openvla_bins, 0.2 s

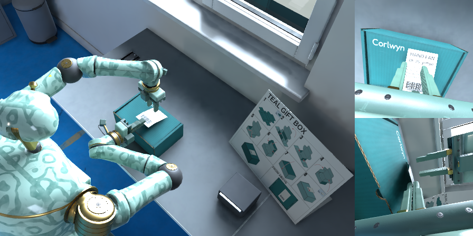R -144 17 1360, 70 -47 54, 12 -66 -74, 0. L -101 -49 1387, -1 59 81, 70 59 -42, 30. Base. Camera 1261, 0 -57 -82

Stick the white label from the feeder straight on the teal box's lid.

126 135 135 128 128 128 0 139 140 139 128 128 128 69 128 128 128
